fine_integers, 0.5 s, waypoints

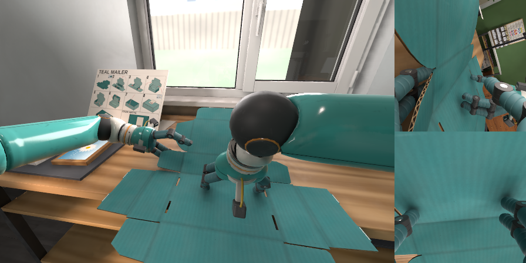R 485 -29 801, 50 4 -86, 1 100 5, 101, tips 0 -60 145, 12 58 146, -12 58 147. L 567 103 840, 8 -96 -28, -40 -28 87, 64, tips 0 39 146, 12 -41 147, -12 -43 147. Base. Head 8 24. Camera 198 13 1065, 91 13 -41, 14 -99 0
48497,-2888,80139,372,26161,603,10095,0,-6044,14495,1152,5759,14620,-1152,5762,14684,56663,10348,83950,18373,-3319,3605,6357,0,3893,14561,1152,-4083,14671,-1151,-4264,14661,0,0,0,1409,4180

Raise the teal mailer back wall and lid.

48413,-3079,78997,324,26248,585,9820,0,-5747,14594,1152,5840,14661,-1151,5841,14660,52817,9446,85526,17045,-9559,8362,4357,0,3912,14593,1151,-3138,14565,-1152,-2961,14535,7,-1,-1,1382,4166
